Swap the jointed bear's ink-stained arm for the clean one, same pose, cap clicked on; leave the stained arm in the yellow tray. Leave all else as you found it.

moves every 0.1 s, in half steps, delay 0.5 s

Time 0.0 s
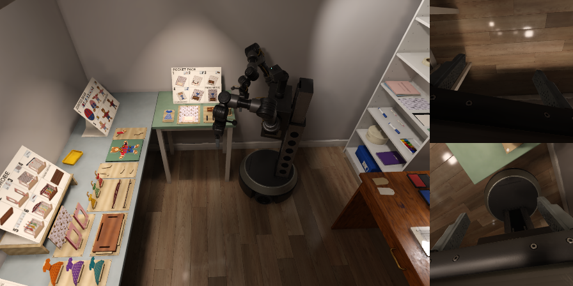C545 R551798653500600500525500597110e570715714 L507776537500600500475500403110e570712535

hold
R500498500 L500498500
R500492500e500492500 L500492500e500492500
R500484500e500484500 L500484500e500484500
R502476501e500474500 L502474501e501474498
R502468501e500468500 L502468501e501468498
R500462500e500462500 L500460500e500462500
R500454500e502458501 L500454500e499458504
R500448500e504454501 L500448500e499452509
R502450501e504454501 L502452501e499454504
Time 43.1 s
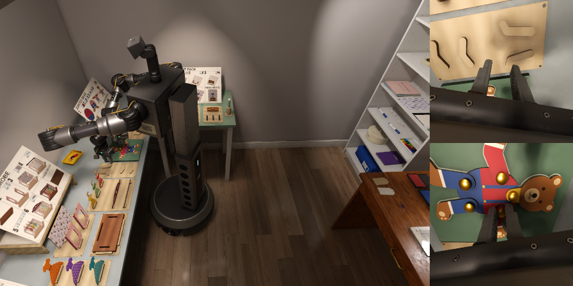C545 R336826571500600500404500472014e341730625 L328814522500600500406500533031e299718476

R502464501
R501444503
R497430508500500500514
R493426522e492442523
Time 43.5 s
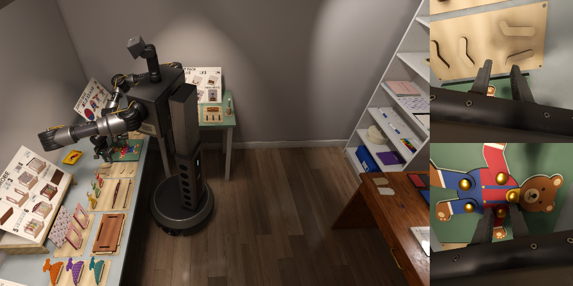C545 R336827571500600500404500472026e341730625 L328814522500600500406500533031e299718476

R491436532e492430526
R491452532e495436523
R493468524501500498500e500462519
R497484512e498488511
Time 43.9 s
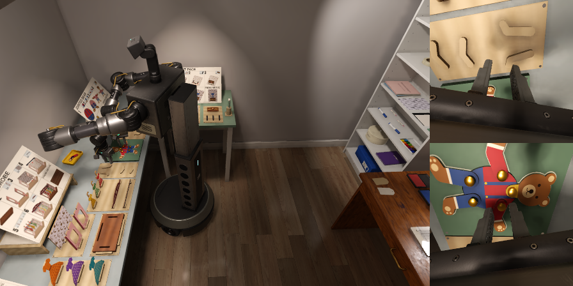C545 R336820571500600500404500472026e341726626 L328814522500600500406500533031e299718476

R501496503
hold
hold
hold
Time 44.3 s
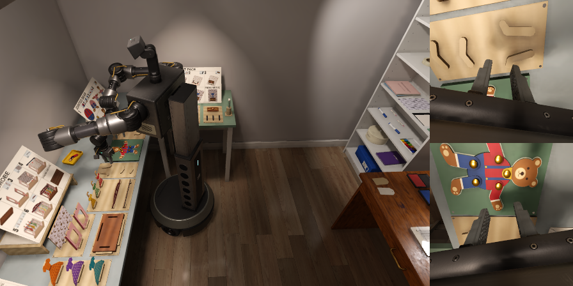C545 R334806576500600500404500472040e339712631 L328814522500600500406500533031e299718476

hold
hold
hold
hold
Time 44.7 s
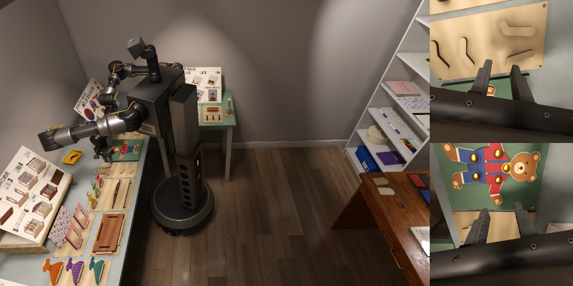C545 R333804578500600500404500472040e339711633 L327814522500600500406500533031e299718476

hold
hold
hold
hold
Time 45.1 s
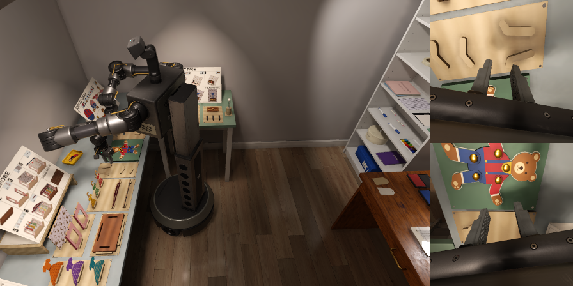C545 R334804578500600500404500472040e339711633 L328814522500600500406500533031e299718476

hold
hold
hold
hold
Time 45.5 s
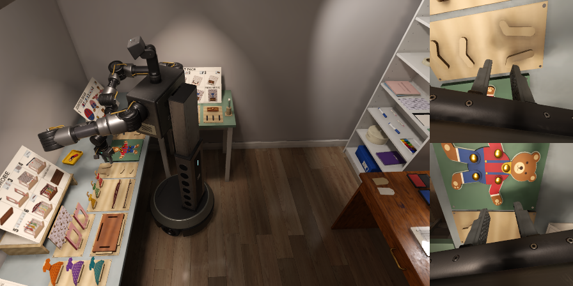C545 R333804578500600500404500472040e339711633 L327814522500600500406500533031e299718476

done
